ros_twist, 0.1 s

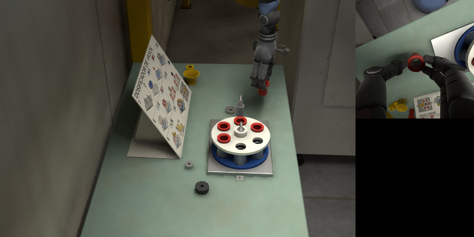R 556 -387 963, 0 0 -100, 35 94 0, 34, tips 0 -28 175, 15 29 178, -15 29 177. Base. Camera 567 1258 2009, 15 -79 -60, -99 -17 -3

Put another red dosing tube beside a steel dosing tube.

twist: {linear: {x: 0.006, y: 0.230, z: 0.046}, angular: {x: -0.03, y: -0.01, z: -0.16}}
gripper: {position: 0.020}
thumb: {thumb_x: 0.000, thumb_y: 0.000, thumb_z: 0.000}
index: {index_x: 0.000, index_y: 0.000, index_z: 0.000}
middle: {middle_x: 0.000, middle_y: 0.000, middle_z: 0.000}
cmd_vel: {linear: {x: 0.000, y: 0.000}, angular: {z: 0.00}}
